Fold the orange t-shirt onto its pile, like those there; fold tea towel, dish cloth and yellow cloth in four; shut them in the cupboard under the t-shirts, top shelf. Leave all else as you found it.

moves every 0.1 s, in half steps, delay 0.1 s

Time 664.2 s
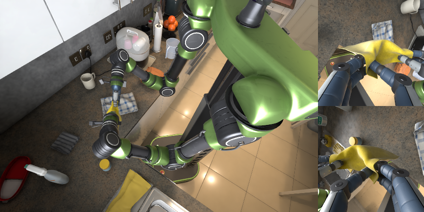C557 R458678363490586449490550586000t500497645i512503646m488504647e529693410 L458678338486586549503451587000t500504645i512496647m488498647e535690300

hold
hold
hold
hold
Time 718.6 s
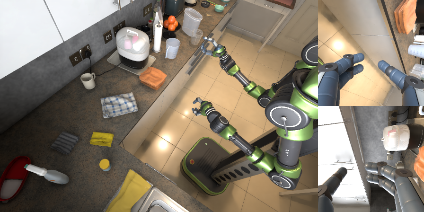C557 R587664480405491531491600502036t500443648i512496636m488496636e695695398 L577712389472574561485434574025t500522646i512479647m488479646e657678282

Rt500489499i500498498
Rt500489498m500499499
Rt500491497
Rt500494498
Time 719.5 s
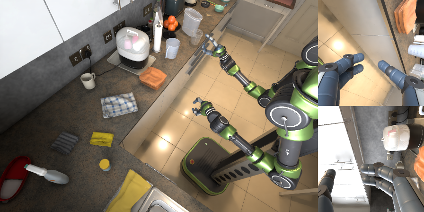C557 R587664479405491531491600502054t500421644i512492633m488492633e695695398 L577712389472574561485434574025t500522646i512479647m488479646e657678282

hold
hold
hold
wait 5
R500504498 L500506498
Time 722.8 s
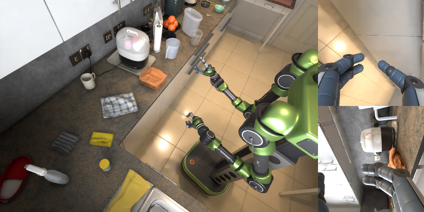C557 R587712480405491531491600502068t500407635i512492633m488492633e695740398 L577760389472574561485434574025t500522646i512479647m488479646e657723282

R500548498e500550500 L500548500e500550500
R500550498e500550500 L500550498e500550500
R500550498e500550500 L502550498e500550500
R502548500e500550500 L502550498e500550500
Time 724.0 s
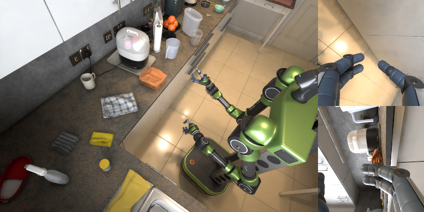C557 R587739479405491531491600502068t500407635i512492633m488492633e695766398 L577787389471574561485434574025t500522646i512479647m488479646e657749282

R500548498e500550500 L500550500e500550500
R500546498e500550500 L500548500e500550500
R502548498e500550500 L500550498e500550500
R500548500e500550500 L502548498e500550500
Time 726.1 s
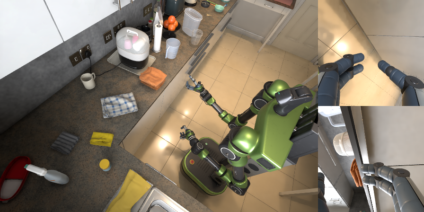C557 R581764482406492533492600503068t500407635i512492633m488492633e692795402 L577812389472574561485434574025t500522646i512479647m488479646e657778282

R442502530498506498500
R442502530 L502500500
R443502528500504496500
R445502528500504496500
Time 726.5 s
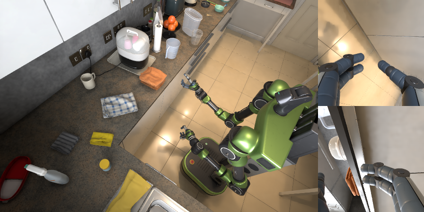C557 R571765488407493535493600502068t500407635i512492633m488492633e684794409 L577812389472574561485434574025t500522646i512479647m488479646e657778282

R453500523500504496500
R466500516498504498500
R483498508
hold
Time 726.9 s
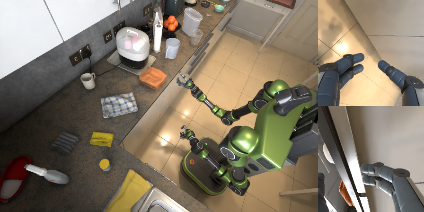C557 R562765492407495537495600502068t500407635i512492633m488492633e677792415 L577812389472574561485434574025t500522646i512479647m488479646e657778281

R500498500
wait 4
R500498500
R498498500
R496498504
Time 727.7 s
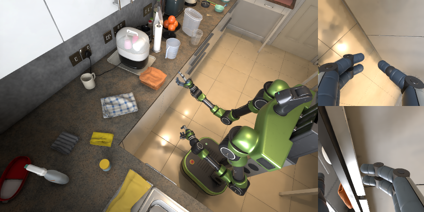C557 R561765493408495538495600502068t500407635i512492633m488492633e677792415 L577812389472574561485434574025t500522646i512479647m488479646e657778281

R491498505
R489498505
R489498505
R491498505502500500500
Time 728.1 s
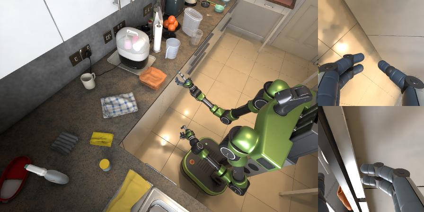C557 R559765494408495538495600502068t500407635i512492633m488492633e675792416 L577812389472574561485434574025t500522646i512479647m488479646e657778282

R491498507
R489498507
R489496507
R489498505
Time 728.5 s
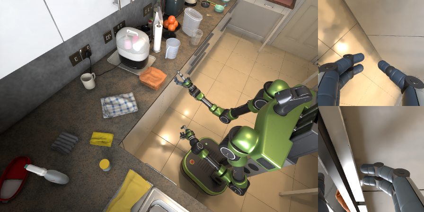C557 R557765495408495538495600502068t500407635i512492633m488492633e673791418 L577812389472574561485434574025t500522646i512479647m488479646e657778282

R491498505
R489498507
R489496507
R489496507
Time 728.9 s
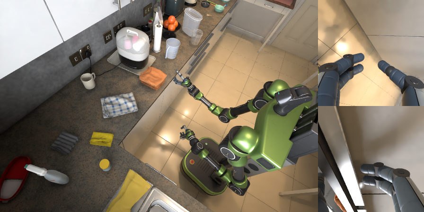C557 R555765496408495538495600502068t500407635i512492633m488492633e672790419 L577812389472574561485434574025t500522646i512479647m488479646e657778281

R493494505
R496490504500500502500
R498488502
R500486500
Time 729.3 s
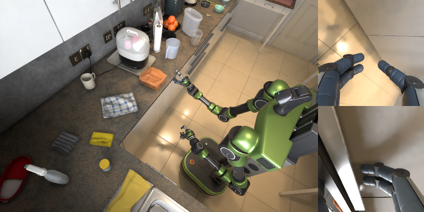C557 R554764497408495538495600502068t500407635i512492633m488492633e670790421 L577812389472574561485434574025t500522646i512479647m488479646e657778281

R500484498
R502482498
R502484498
R502484500
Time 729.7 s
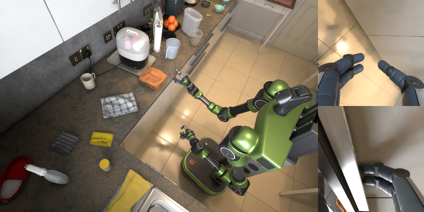C557 R553762497408494538494600502068t500407635i512492633m488492633e670789421 L577812389472574561485434574025t500522646i512479647m488479646e657778281

R502486500
R500486498
R500490498
hold
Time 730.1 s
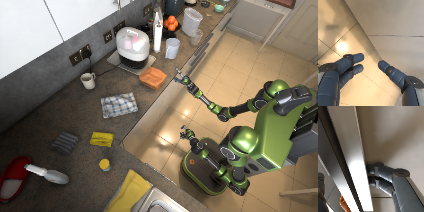C557 R553759497408494538495600502068t500407635i512492633m488492633e669789421 L577812389472574561485434574025t500522646i512479647m488479646e657778281

hold
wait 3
R504498498
R506498497
R511498495500500498500
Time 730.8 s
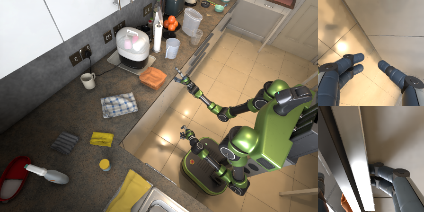C557 R554759497408494538494600502068t500407635i512492633m488492633e669789421 L577812389472574561485434574025t500522646i512479647m488479646e657778281

R513500493
R513498493
R513498491500498500500m500500499
R515498492
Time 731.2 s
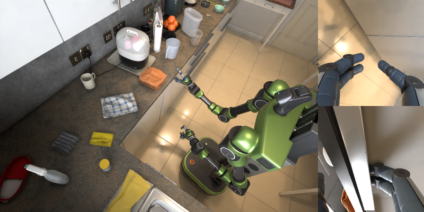C557 R555759496408495538495600502068t500407635i512492633m488492634e671790420 L577812389472574561485434574025t500522646i512479647m488479646e657778281

R515500492m500498498
R515498492500498500500m500497497
R515498492m500496496
R517498490
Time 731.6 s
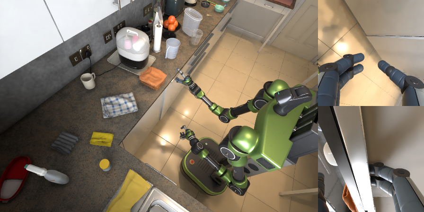C557 R557759495407495537496600502068t500407635i512492633m488493633e672791419 L577812389472574561485434574025t500522646i512479647m488479646e657778281

R517498490500498500500m500495495
R517498490m500495496
R515496492
R515496492500498502500m500497499
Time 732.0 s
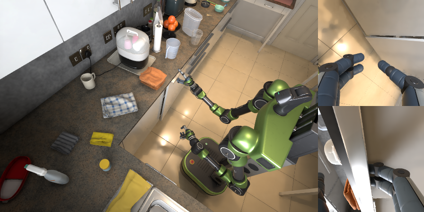C557 R560759494407496536496600502068t500407635i512492633m488491631e675791417 L577812389472574561485434574025t500522646i512479647m488479646e657778281

R515496492500496502500m500498501
R515498492m500499502
R515498492m500499501
R515498494m500498499
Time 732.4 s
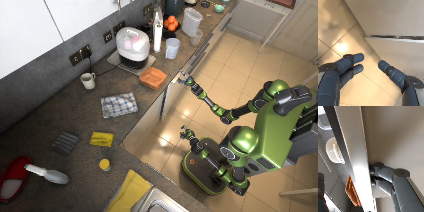C557 R562759493406495535495600502068t500407635i512492633m488492635e676792416 L577812389472574561485434574025t500522646i512479647m488479646e657778281

R513498493m500497496
Rm500497495
Rm500498495
R502498498500498500500m500499495
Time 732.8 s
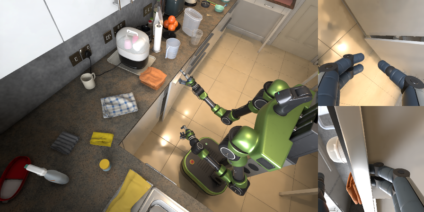C557 R564759492406495534495600502068t500407635i512492633m488491633e678792415 L577812389472574561485434574025t500522646i512479647m488479646e657778281

hold
Rm500499499
Rm500499502
R504498496m500499504
R509498495m500498503
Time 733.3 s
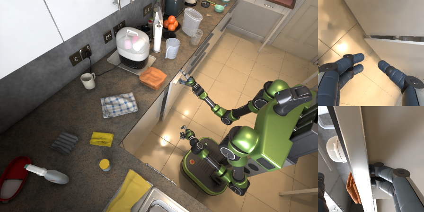C557 R564759492406495534495600502068t500407635i512492633m488492632e678792415 L577812389472574561485434574025t500522646i512479647m488479646e657778281

R511498493m500498503
R515498494502498500500m500497500
R517498492m500496496
R519498490500498500500i500499499m500497495
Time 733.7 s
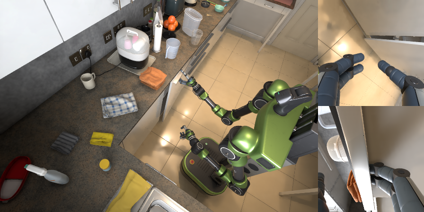C557 R565759491406495533495600502069t500407635i512492633m488492637e679793415 L577812389472574561485434574025t500522646i512479647m488479646e657778281

R521498488500496500500m500500496
R525496489m500502497
R530498487500496500500m500502497
R534498486500496500500m500501497
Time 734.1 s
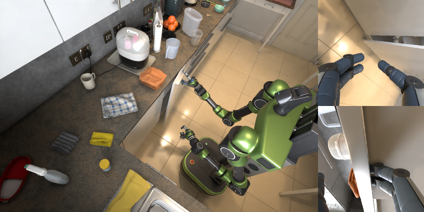C557 R569759490405495531495600502068t500407635i512491633m488493632e681793413 L577812389472574561485434574025t500522646i512479647m488479646e657778281

R540500484500494500500m500499498
R544500485500494500500m500498500
R550498483500494500500m500496502
R554498482500494502500m500497503
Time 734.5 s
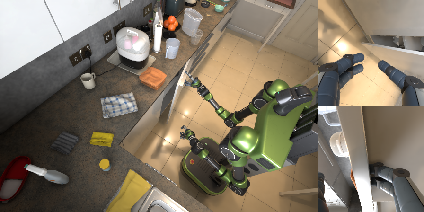C557 R576759487404495528496600502068t500407635i512491632m488492631e685794409 L577812389472574561485434574025t500522646i512479647m488479646e657778282

R562498483500492502500m500499502
R566498481500492500500m500501500
R572498482500490500500
R578498482500490500500m500501498
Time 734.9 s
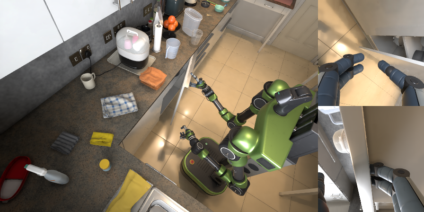C557 R587759484403495524495600501068t500407635i512491632m488491633e691795404 L577812389472574561485434574025t500522646i512479647m488479646e657778282

R582500485500490500500m500500499
R586498485500490500500i500501501
R590498490500490500500
R593500492500490500500
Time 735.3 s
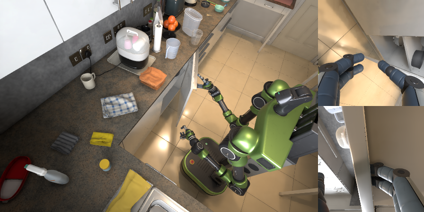C557 R601759481402495518495600501068t500407635i512492633m488492632e695795397 L577812389472574561485434574025t500522646i512479647m488479646e657778282

R597500497500490500500
R599500499500490500500i500499499
R600498503500490500500
R600498505500490502500i500498498
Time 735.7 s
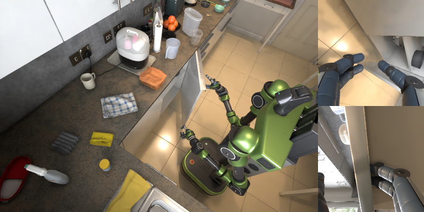C557 R619759481401495512495600501068t500407635i512492633m488492632e696794392 L577812389472574561485434574025t500522646i512479647m488479646e657778282

R597498511500490502500
R595498514500488500500i500498498
R593498518500488500500i500499499
R590498520500488500500i500501500
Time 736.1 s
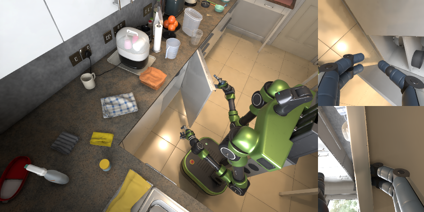C557 R636759482400495506495600500068t500407635i512491632m488492632e694795394 L577812389472574561485434574025t500522646i512479647m488479646e657778282

R588500522500490500500i500501501
R584498523502488500500i500501502
R578498525502488500500i500501501
R572498526500488500500
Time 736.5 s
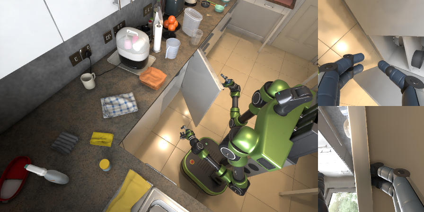C557 R652759486400495499495600500068t500407635i512492633m488492632e694795402 L577812389472574561485434574025t500522646i512479647m488479646e657778282

R566500525500488500500
R560498525500490500500
R554498522500490500500
R548498521500492498500
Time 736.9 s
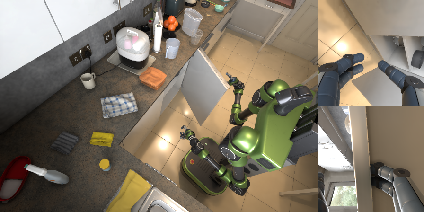C557 R664759491400494492494600500068t500407635i512492633m488492632e696794412 L577812389472574561485434574025t500522646i512479647m488479646e657778282

R544498521500492498500
R538498520500492500500
R532498518500494500500
R527498513500496500500
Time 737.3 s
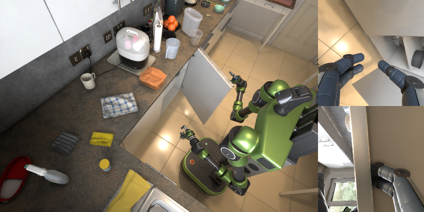C557 R671759495401495487495600499068t500407635i512492633m488492632e699793420 L577812389472574561485434574025t500522646i512479647m488479646e657778282

R523498511500496500500
R521498510
R517500508500496500500
R515500508
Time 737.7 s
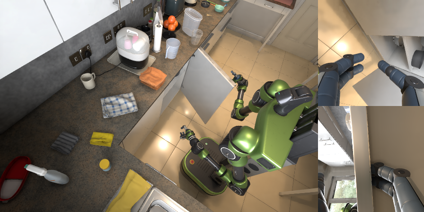C557 R676758497401495485495600499068t500407635i512492633m488492632e702791424 L577812389472574561485434574025t500522646i512479647m488479646e657778282

R511498505
R510498505500498500500
R506498503i500499500
hold
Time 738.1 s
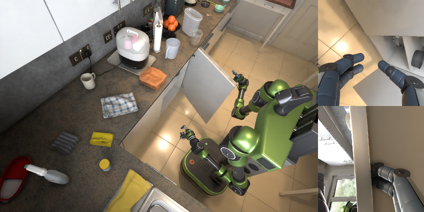C557 R678759498402494483495600499068t500407635i512492633m488492632e703791426 L577812389471574561485434574025t500522646i512479647m488479646e657778282

hold
R500498498
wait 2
R498500498502500498500
R494500495
R490500495
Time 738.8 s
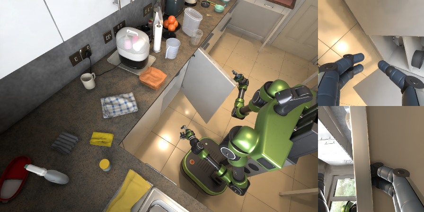C557 R678759498402495483495600499068t500407635i512491633m488492632e703790427 L577812389471574561485434574025t500522646i512479647m488479646e657778282

R489500493500502500500
R489498493m500500501
R487498491500502500500
R485498488500502500500
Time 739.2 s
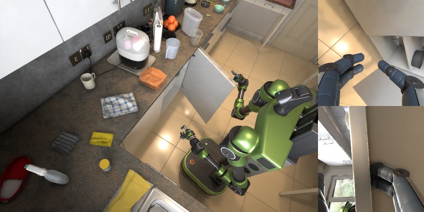C557 R676759498401495484495600500068t500407635i512491633m488492632e702791426 L577812389471574561485434574025t500522646i512479647m488479646e657778282

R483500488500504500500
R479500486
R475498485500504500500
R472498483500504500500
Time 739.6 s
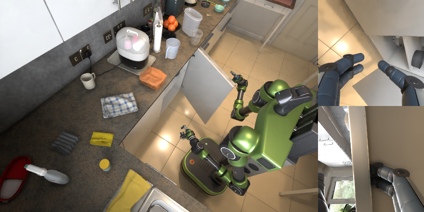C557 R673759496401495486495600500068t500407635i512491633m488492633e701792423 L577812389471574561485434574025t500522646i512479647m488479646e657778282

R468498482500506500500
R464500480500506500500
R458500477500506500500
R454500477500508500500
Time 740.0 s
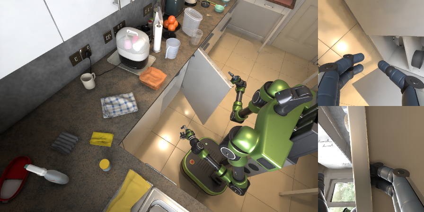C557 R668759493401495489495600500068t500407635i512491633m488491633e698793418 L577812389471574561485434574025t500522646i512479647m488479646e657778282

R450498476502508500500m500501500
R446498476502510500500
R442498476500510500500
R436500475500510502500
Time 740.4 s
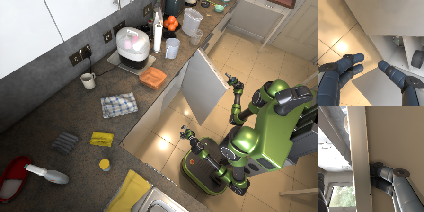C557 R659759489400496493496600500068t500407635i512491633m488492633e696794410 L577812389471574561485434574025t500522646i512479647m488479646e657778281

R432500474500510502500m500500501
R428500476500512500500
R424500476500512500500
R420500479500510500500
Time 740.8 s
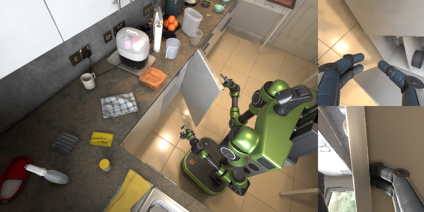C557 R647759485400495500495600500068t500407635i512491633m488492633e693795401 L577812389471574561485434574025t500522646i512479647m488479646e657778281

R416500481500510500500
R413500482500510500500
R411500484500510500500
R409500488500510500500
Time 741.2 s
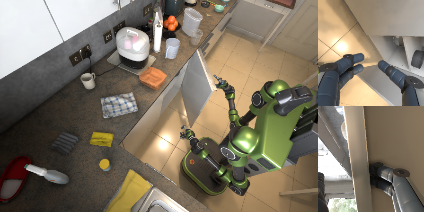C557 R632759482400495506495600501068t500407635i512491633m488491633e694795394 L577812389471574561485434574025t500522646i512479647m488479646e657778281

R406500492500510500500
R406500496500510500500m500500499
R405500500500510500500
R407500504500510500500
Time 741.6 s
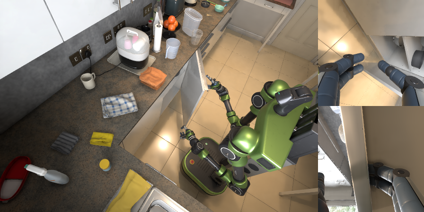C557 R616759480401495512496600501068t500407635i512491633m488491633e696794393 L577812389471574561485434574025t500522646i512479647m488479646e657778281

R407500506502512500500m500501501
R409500508500512500500
R412498510500510500500
R414500515500510500500
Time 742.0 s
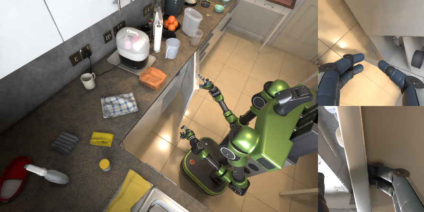C557 R599759482402495519495600502068t500407635i512491633m488491633e695795398 L577812389471574561485434574025t500522646i512479647m488479646e657778281

R418500517500510500500
R422500518500510500500
R426498518500510500500
R432498519500508500500
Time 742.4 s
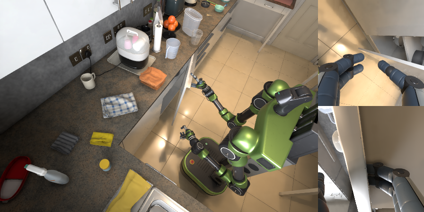C557 R584759485403495525495600502068t500407635i512491633m488492633e690795405 L577812389472574561485434574025t500522646i512479647m488479646e657778281

R436498519500508500500
R441498522500508500500i500501500
R445498522500508500500
R449498521500508500500
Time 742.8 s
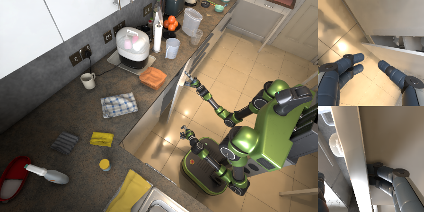C557 R572759488405495529495600502068t500407635i512491633m488492633e683794411 L577812389472574561485434574025t500522646i512479647m488479646e657778281

R454500519
R460500516500506500500
R464498516
R470498513500504500500m500499499
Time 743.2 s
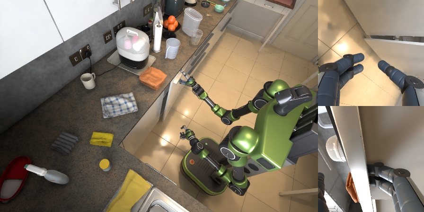C557 R563759492406495533495600502068t500407635i512492633m488492634e677792416 L577812389472574561485434574025t500522646i512479647m488479646e657778281

R477498512500504500500m500496496
R481498510m500494494
R483498508500504500500m500493493
R485498506m500493493
